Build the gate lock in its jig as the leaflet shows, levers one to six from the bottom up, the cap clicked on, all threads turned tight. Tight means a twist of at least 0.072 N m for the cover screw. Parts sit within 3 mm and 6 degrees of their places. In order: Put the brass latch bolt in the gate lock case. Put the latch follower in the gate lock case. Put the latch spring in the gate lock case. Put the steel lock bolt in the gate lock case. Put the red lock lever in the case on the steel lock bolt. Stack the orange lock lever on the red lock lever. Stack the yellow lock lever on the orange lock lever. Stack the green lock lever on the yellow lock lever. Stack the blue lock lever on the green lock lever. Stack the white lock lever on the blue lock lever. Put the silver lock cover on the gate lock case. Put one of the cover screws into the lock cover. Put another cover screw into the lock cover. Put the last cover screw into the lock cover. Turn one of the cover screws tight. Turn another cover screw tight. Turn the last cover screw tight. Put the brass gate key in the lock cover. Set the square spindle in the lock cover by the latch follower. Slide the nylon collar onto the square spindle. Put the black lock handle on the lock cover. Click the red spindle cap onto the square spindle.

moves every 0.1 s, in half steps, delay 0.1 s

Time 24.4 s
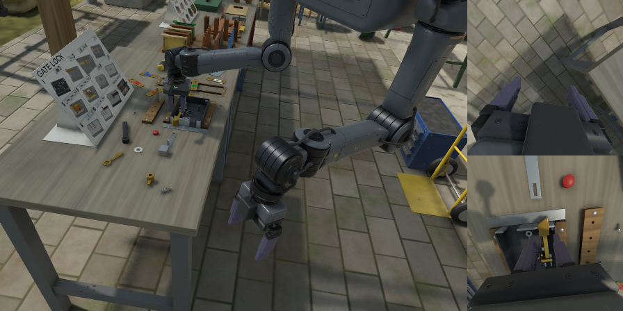C540 R465676523499600501400499503041e548604506 L523648356485598491447500585094e607605411

R490494400499448498500
R487498400500446500500
R487500400500446500500
R485500401500446500500
R487500400500446500500
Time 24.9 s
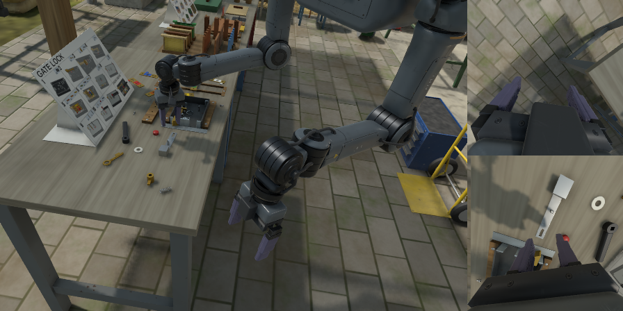C540 R462675495500600501411500454044e547604511 L523648356485598491447500585094e607605410

R487500400499446498500
R487500400499446498500
R485498401498446501500
R487498403498446501500
R488500401499446498500
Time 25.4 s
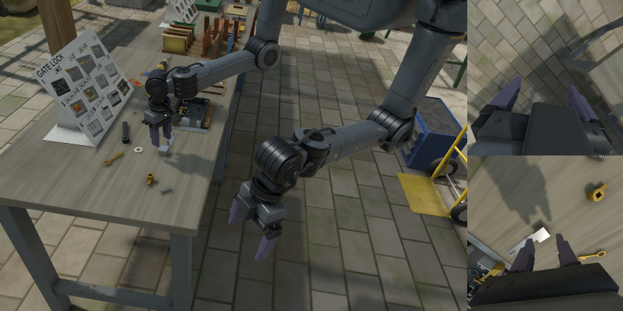C540 R458675468499600501446500416044e537604508 L523648356485598491447500585094e607605410

R487500400499446498500
R487500400498446501500
R488506410498452501500
R491514423500458500500
R495522451500474500500
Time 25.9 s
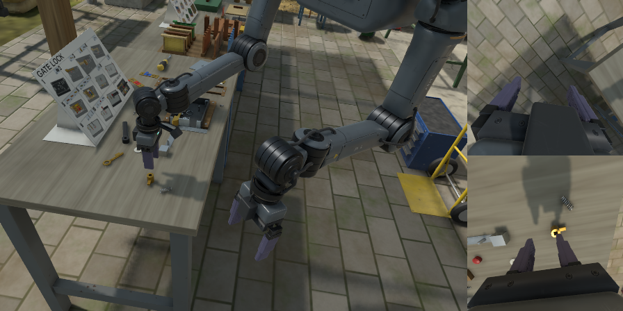C540 R455676442500600500492500400044e525600496 L523648356485598491447500585094e607605410

R498526480500488500500
R500518497
R500506500
hold
R500500500
hold
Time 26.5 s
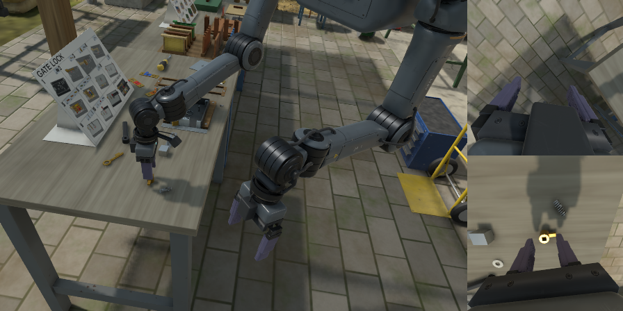C540 R454680437500600501502501400044e521598491 L523648356485598491447500585094e607605410

hold
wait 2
R501508502499506498500
R504518505499510498500
R503524503500508500500
R501528502
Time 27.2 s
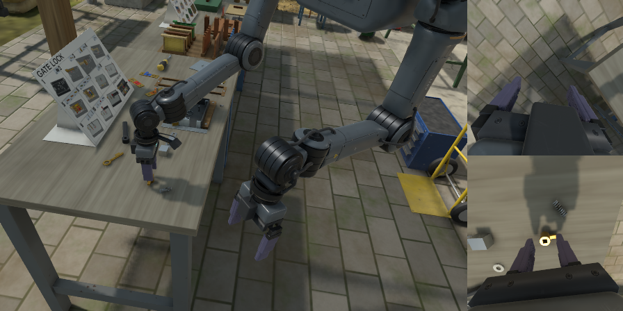C540 R455683438500600500497500400044e521598490 L523648356485598491447500585094e607605411

hold
R500504500
hold
R500502500500500500460
R500500500500500500460
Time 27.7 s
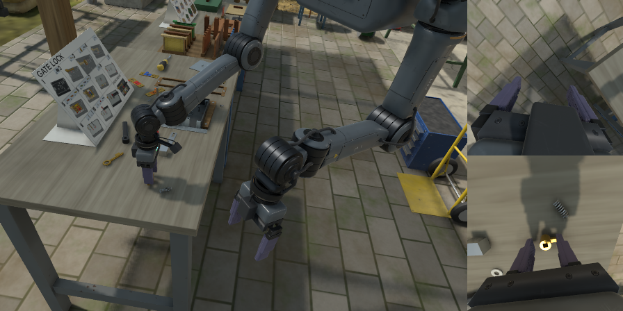C540 R455686438500600500496500400044e520597489 L523648356485598491447500585094e607605410

R500500500500500500460
R500500500
hold
R499500498498500501466
R500500500
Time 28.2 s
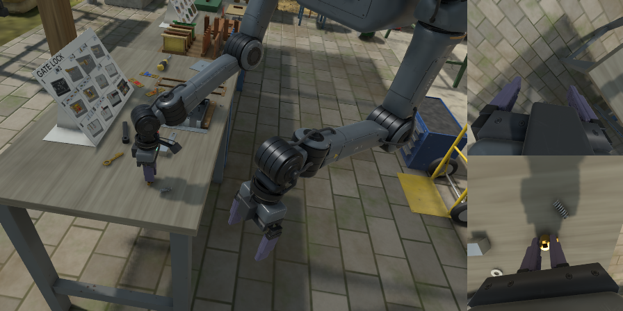C540 R455686438500600500496500400021e520597489 L523648356485598491447500585094e607605410

R500500500500500500500
R500500500
hold
hold
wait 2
R500482500
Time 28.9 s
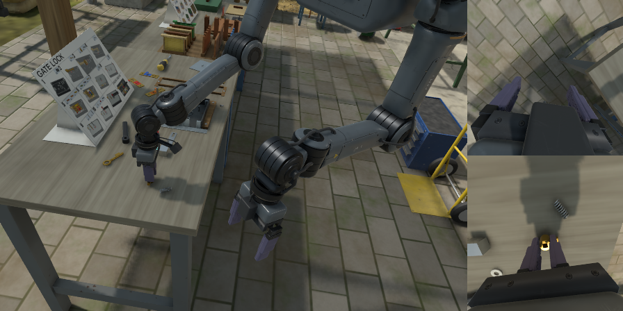C540 R455686438500600500496500400021e521597489 L523648356485598491447500585094e607605411

R501462502
R499440508500504500500
R503428521500510500500
R511442549500524500500
R519466579502538499500
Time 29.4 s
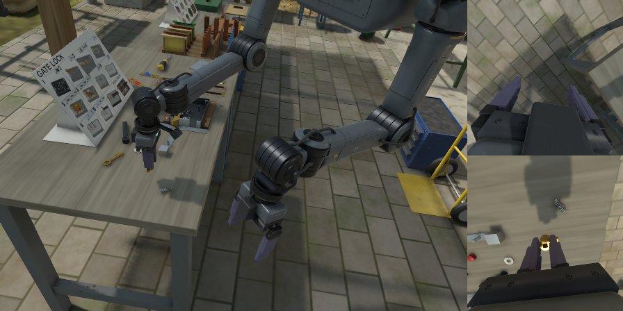C540 R455672441499600499490499400021e524600494 L523648356485598491447500585094e607605411

R521484596502544499500
R520490599500546500500
R522494598500546500500
R522494598502546499500
R519492598502546499500
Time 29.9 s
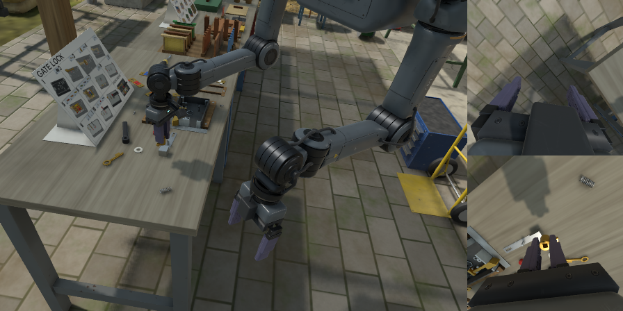C540 R461668467500600499450499413021e537604509 L524648356485598491447500585094e607605411

R519492598500546500500
R521494596500546500500
R521494596502546499500
R519492598502546499500
R520492599500546500500
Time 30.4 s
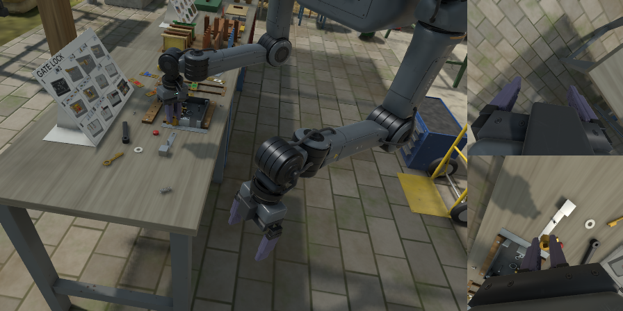C540 R467666494500600500418500443021e548604519 L523648356485598491447500585094e607605411

R522494598500546500500
R521494596500546500500
R519492598502546499500
R521492596502546499500
R519492592501542502500
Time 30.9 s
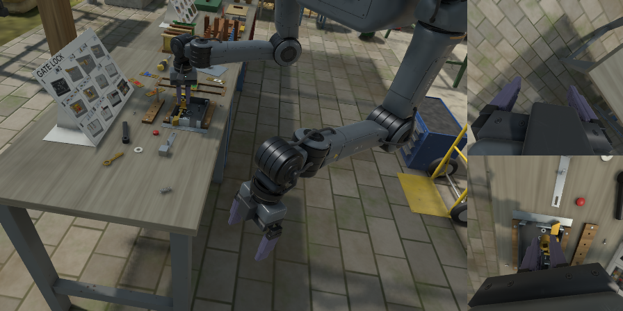C540 R472664521500600499401500485021e557603519 L523648356485598491447500585094e607605411

R517494581501538502500
R512496562502528499500
R508496543502520499500
R504498523
hold
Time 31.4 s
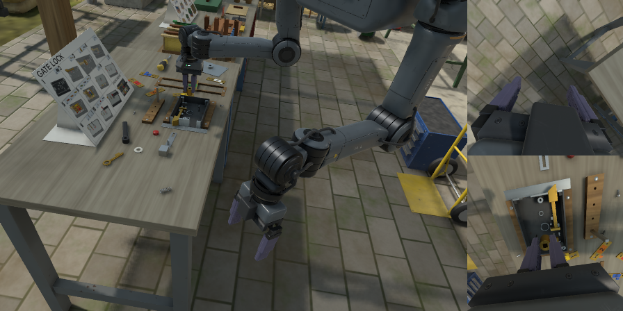C540 R476662539500600500401500513021e558603518 L523648356485598491447500585094e607605411

R500500497500500500500
hold
R500500500
hold
R500504500 L500504500
R500516500e503516495 L500516500e498518501
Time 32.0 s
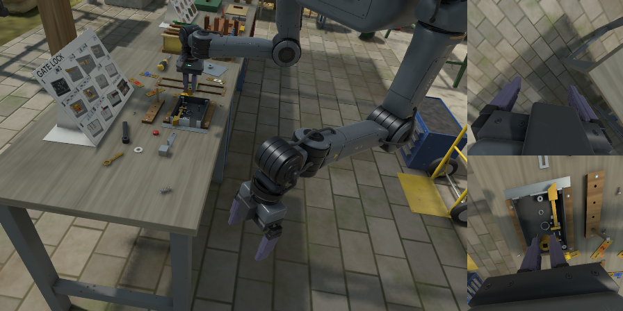C540 R476662539500600500401500513021e558603518 L523648356485598491447500585094e607605411

R499534498e503534497 L500534500e498534501
R500546500e499542496 L501546502e500542500
R498548501e496540490 L500548500e500540500
R500542500e499540496 L500544500e500540500
R500540500e500540500 L500542500e499540498
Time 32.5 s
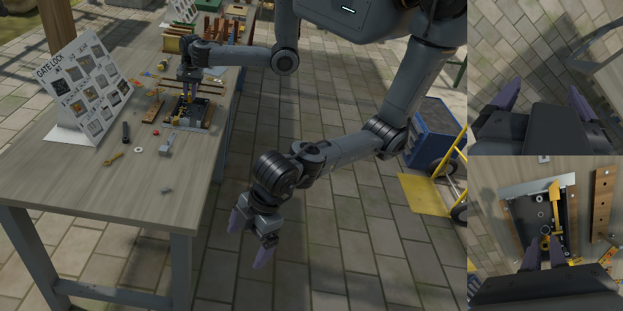C540 R476672539500600500401500513021e558611515 L523658356485598491447500585094e607613411

R500538500e501540502 L500538500e499540498
R500528500e505540512 L500528500e499540498
R500512500e505526514 L500512500e497526500
Le497508500
hold
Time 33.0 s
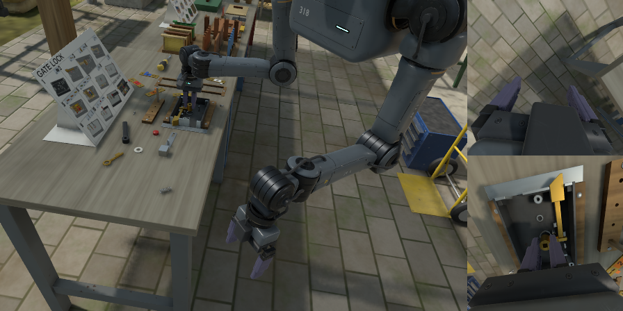C540 R476680539500600500401500513021e559621517 L524667356485598491447500585094e607623411

L499500498
hold
hold
R499508498
R500516497499502498500
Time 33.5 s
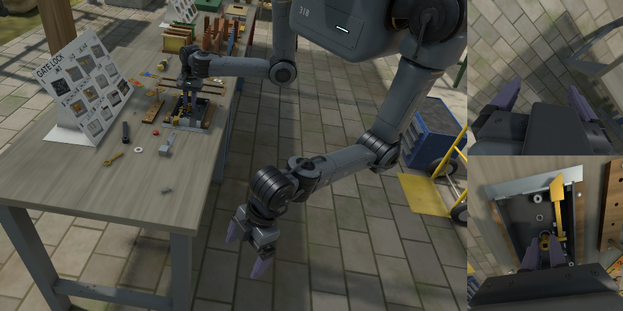C540 R476680539500600500401500513021e559621517 L523666356485598491447500585094e607623411

R499520498
R497518500
R500512500
hold
hold
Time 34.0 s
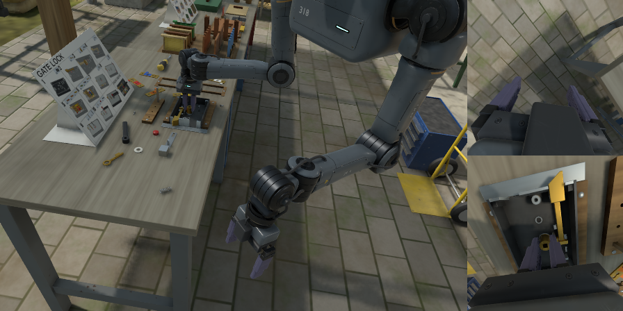C540 R476684539500600499401500514021e557621514 L523666356485598491447500585094e607623411

hold
hold
R502506499
R502504496
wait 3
R503504497
R504504499
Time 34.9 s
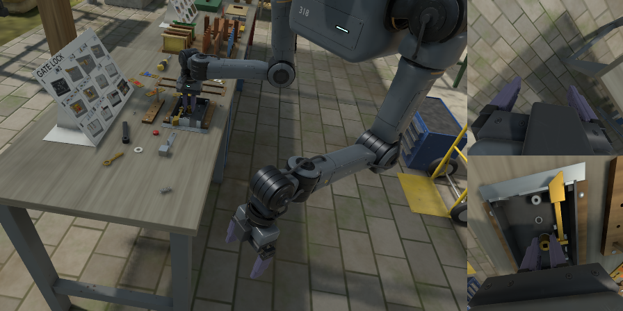C540 R476684539500600500401500514021e557621514 L523666357485598491447500585094e607623411

hold
R504504502
hold
hold
hold
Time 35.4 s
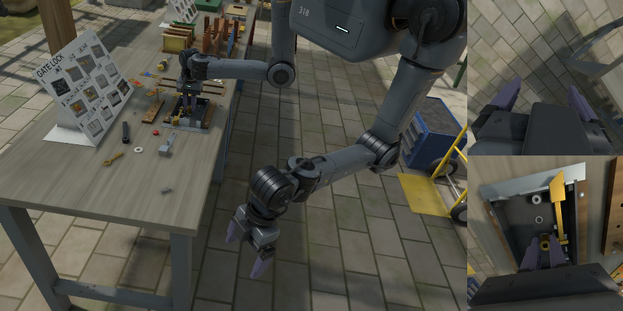C540 R476684539500600499401500514021e557621513 L523666356485598491447500585094e607623411

R501504502
hold
R500504503
hold
hold
R498504501
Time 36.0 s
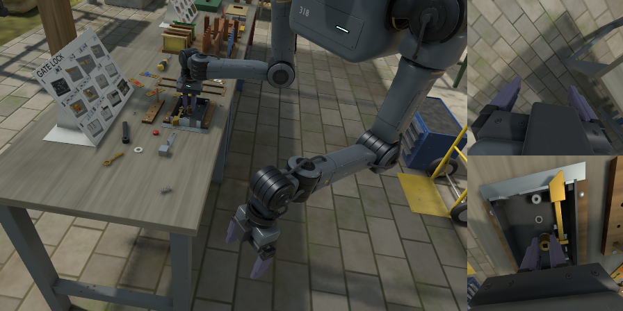C540 R476684539500600499401500514021e557621514 L523666356485598491447500585094e607623411

R497504500
hold
R497504497
hold
hold
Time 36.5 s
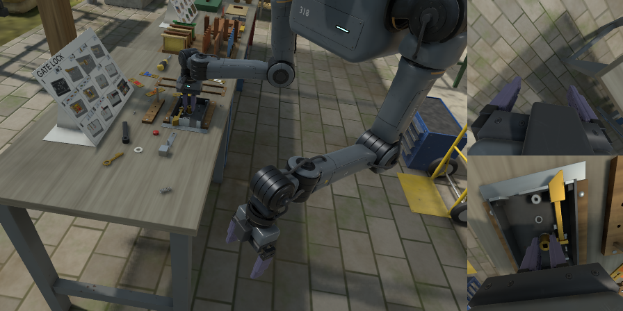C540 R476684539501600500401501514021e557621515 L524666357485598491447500585094e607623411

hold
hold
R499504496
hold
R502504496
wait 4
R503504497
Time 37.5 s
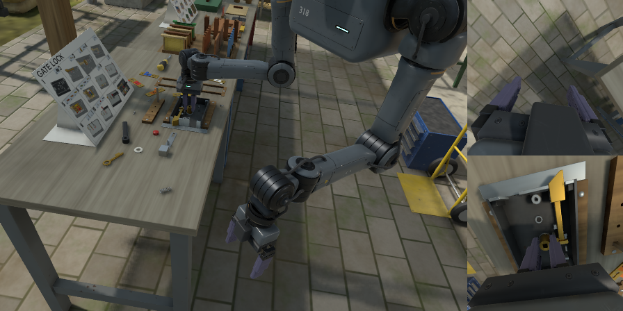C540 R476684539500600500401500514021e557621514 L523666356485598491447500585094e607623411

R504504499
hold
R503504500
hold
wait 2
R501504502
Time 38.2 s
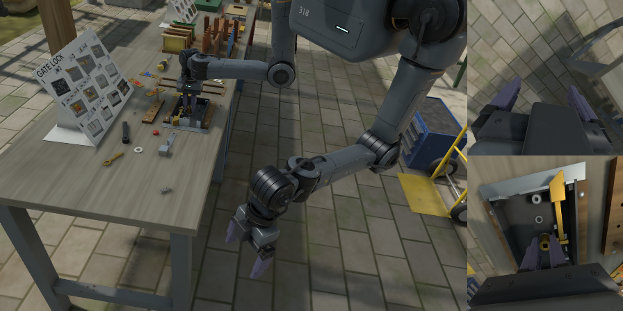C540 R476684539500600499401500514021e557621513 L523666356485598491447500585094e607623411

R500504503
R497504503
hold
R498500501
hold
hold
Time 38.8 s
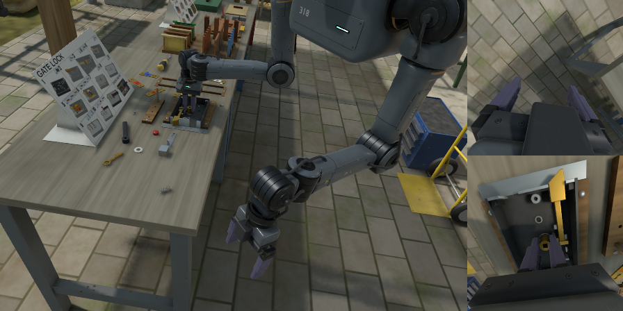C540 R476684539501600499401501514021e557622514 L524666356485598491447500585094e607623411

R498500501501500502510
R498500501501500502508
hold
R498498501
hold
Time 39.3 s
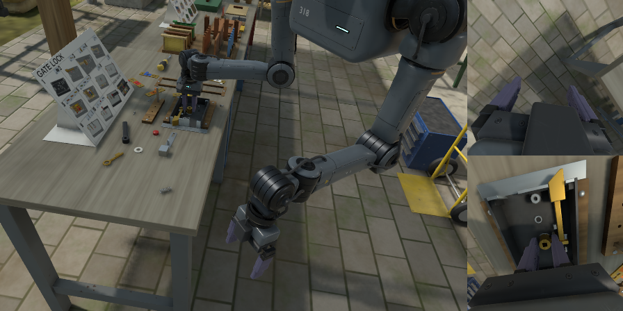C540 R476684539500600500401500514031e557621513 L523666356485598491447500585094e607623411

hold
hold
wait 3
R499480498500498500500
R499460493500494500505
R498456467500480500500
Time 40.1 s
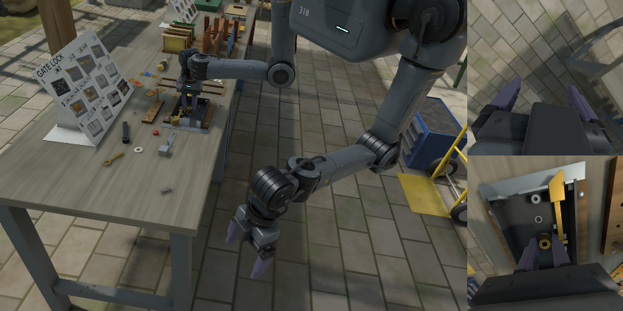C540 R476682539500600500401500513029e557621515 L523666356485598491447500585094e607623411

R496462435499464498500
R495478409499452498500
R494492399500444500500
R494500393498440501500
R493500392498440501500
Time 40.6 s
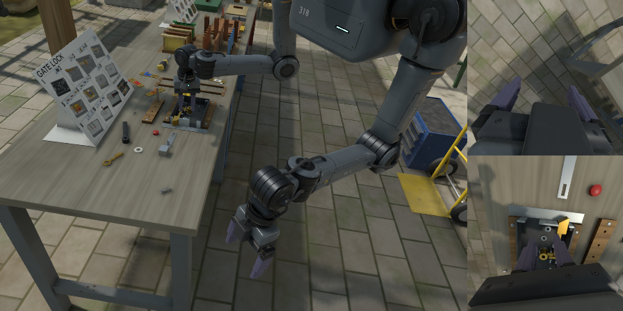C540 R474674521500600500403500478034e560620527 L523666356485598491447500585094e607623411

R490500392500440500500
R491500393500440500500
R491498393497440500500
R490498392497440500500
R490500392500440500500
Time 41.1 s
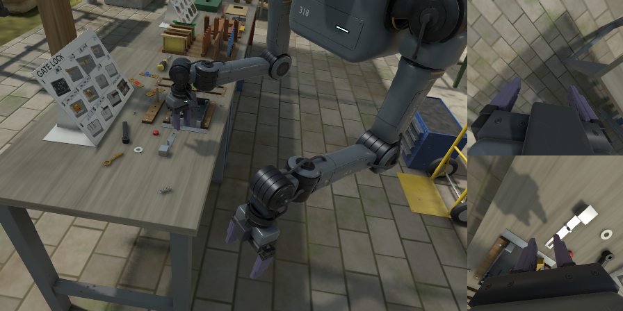C540 R473674491500600500431500428034e553621528 L523666356485598491447500585094e607623411

R491500393500440500500
R493500395497442500500
R493498392497442500500
R493498392498440501500
R491500393500440500500
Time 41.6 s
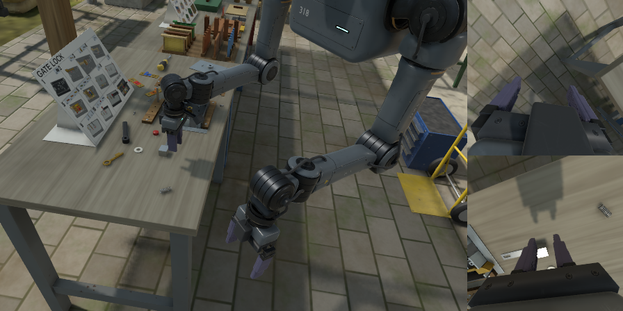C540 R471674462500600500481500402034e540623518 L524666356485598491447500585094e607623411

R493500395500440500500
R494502396499442498500
R493516407499450498500
R495532425498458501500
R499540456498474501500
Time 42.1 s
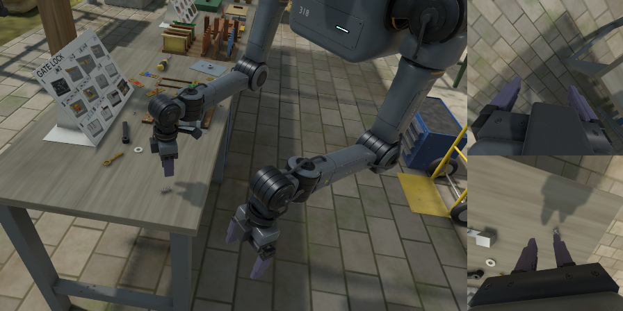C540 R468676433501600500535500406034e529620500 L523666356485598491447500585094e607623411

R501540486
R500524500
hold
hold
R500500500
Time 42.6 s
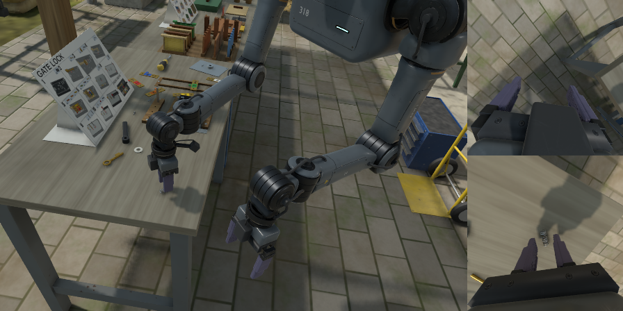C540 R468683427500600500546500411034e527619495 L523666356485598491447500585094e607623411

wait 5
R498500501
hold
hold
hold
R498512501
R498522501
R498524501500502500500
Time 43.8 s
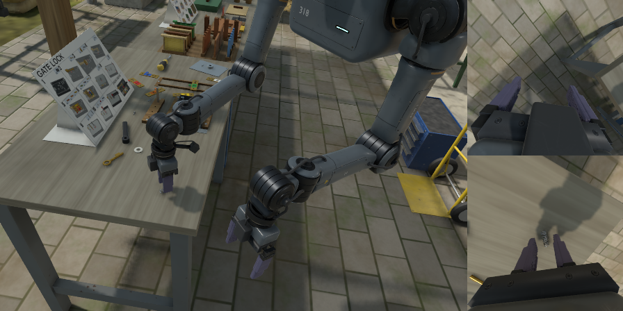C540 R468685428500600500546500411034e527619495 L523666356485598491447500585094e607623411

R498522501
R500512500
R500504500
hold
R500500500500500500466
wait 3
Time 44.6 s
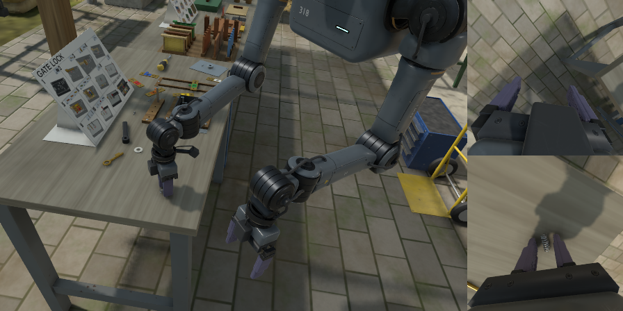C540 R468689428500600500545500411034e527618495 L523666356485598491447500585094e607623411

hold
hold
hold
hold
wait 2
R500482500
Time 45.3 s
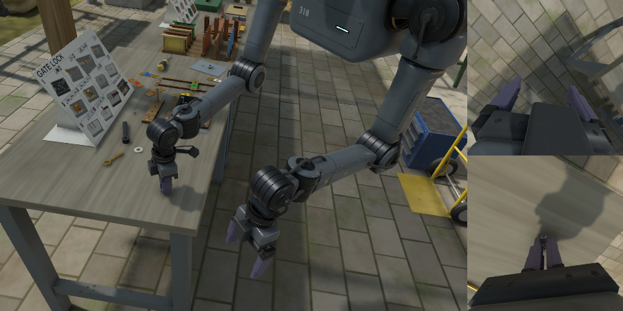C540 R468689428500600500545500411012e527618495 L523666356485598491447500585094e607623411

R498460501
R499440508500504500500
R500432521500512500500
R502448554502528499500
R502474584502542499500
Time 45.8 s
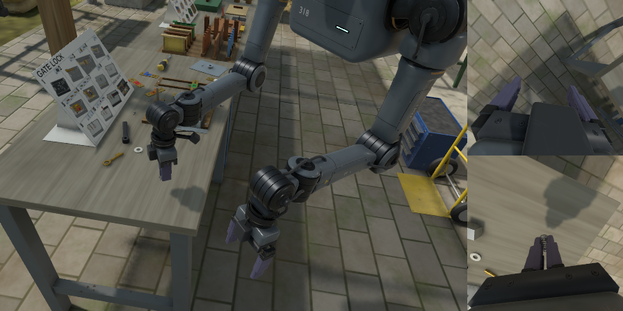C540 R468675431499600499538500408012e528619498 L523666356485598491447500585094e607623411

R500492601502550499500
R500498603500552500500
R500500601500552500500
R500502601502552499500
R500502601502552499500
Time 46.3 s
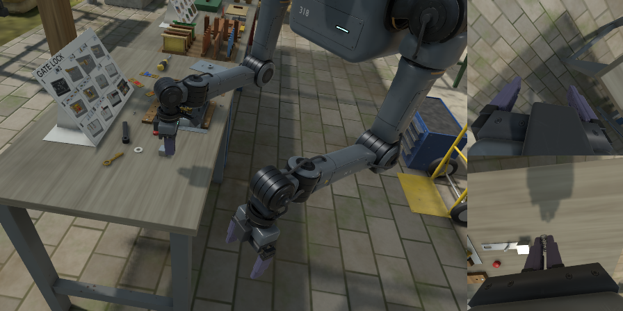C540 R468673458500600499491499400012e537622514 L523666356485598491447500585094e607623411

R500502601500552500500
R500500601501554502500
R502500599501552502500
R500500601500552500500
R500502601502552499500
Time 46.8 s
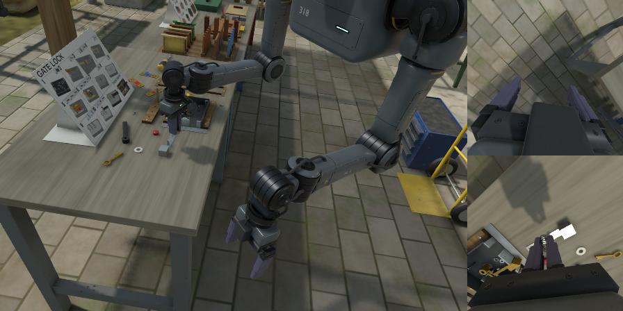C540 R468673487500600499444499417012e547622524 L523666356485598491447500585094e607623411

R499502599502552499500
R499500599500552500500
R502500599500552500500
R500500601503552500500
R500500601502552499500
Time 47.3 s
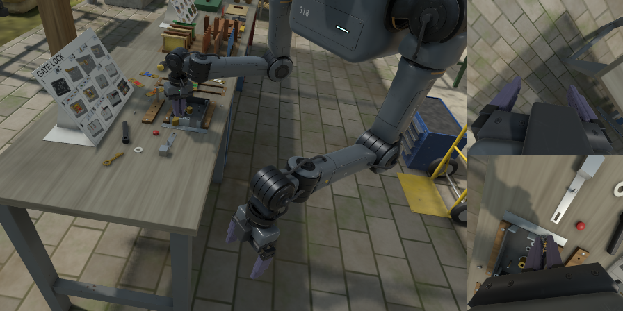C540 R468673514500600499411500455012e555621525 L524666356485598491447500585094e607623411

R500500601502552499500
R499500599500550500500
R498504598501550502500
R500522582502544499500
R502540562502532499500
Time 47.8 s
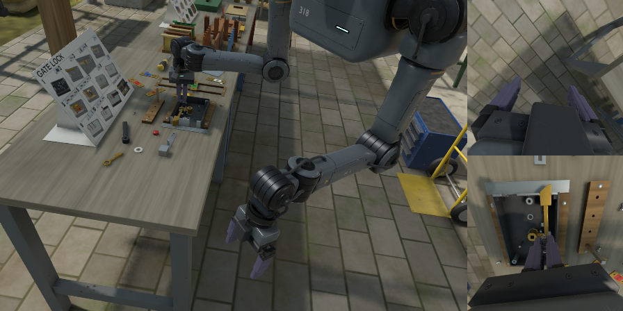C540 R468674542500600499400500502012e553622523 L523666356485598491447500585094e607623411

R502546533500516500500
R499540508
R499524498503500500500
hold
hold
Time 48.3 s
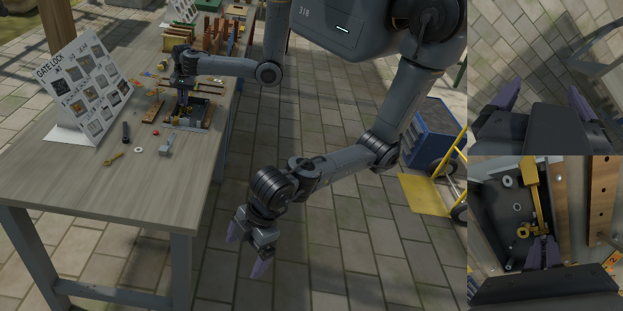C540 R468684548500600500401500513012e548623516 L523666356485598491447500585094e607623411

hold
hold
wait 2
R501508502
R503514503
R501518502
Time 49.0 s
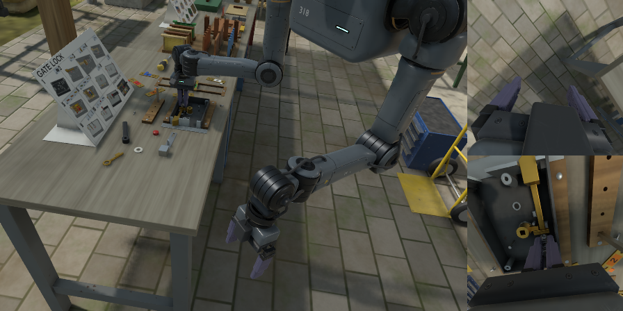C540 R469685548500600500401500513012e548623516 L523666356485598491447500585094e607623411

R500516500
R499510498
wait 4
R500500500500500500510
R500500500500500500506
hold
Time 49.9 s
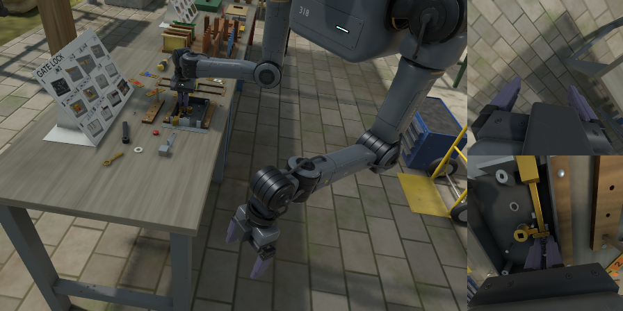C540 R469687548500600500401500513012e547623513 L523666356485598491447500585094e607623411

hold
hold
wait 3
R498480501
R499460498500498500532
R498446489500480500500
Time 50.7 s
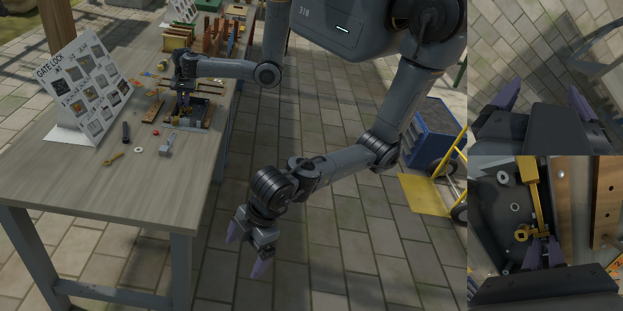C540 R468686548500600500401500513018e547623514 L523666356485598491447500585094e607623411

R498444470498460501500
R496462453497446500500
R495484446499436498500
R491496444500432500500
R494500444500432500500
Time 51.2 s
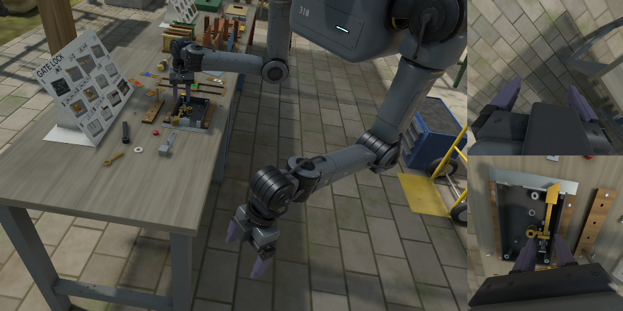C540 R468675539500600500404500474046e553622522 L523666356485598491447500585094e607623411

R494500444500430500500
R494500444498432501500
R494500444498432501500
R492500443500432500500
R492500446500432500500
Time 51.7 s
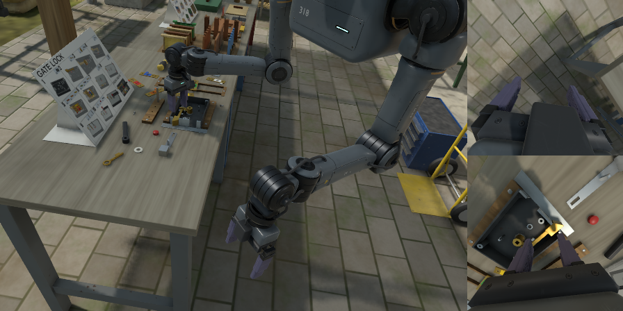C540 R466674523500600500440500420050e555622520 L523666356485598491447500585094e607623411

R492500446500432500500
R495500443500432500500
R494500444498432501500
R492500446498432501500
R494500444500432500500
